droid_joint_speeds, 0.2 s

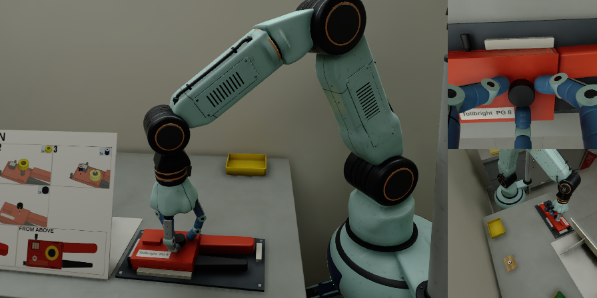R joints -25 11 102 -6 57 -121, 409 183 56, 0 0 -100, -85 53 0, 31, tips 0 -24 146, 20 11 146, -19 12 146. Torso joints 143. Camera 237 656 508, 13 -89 -44, -99 -13 -3

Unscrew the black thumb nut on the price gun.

[0.00, 0.00, 0.00, 0.00, 0.00, 2.05, 0.76, 0.000, 0.000, 0.000, 0.006, 0.006, 0.003, -0.005, 0.001, 0.005, 0.000]
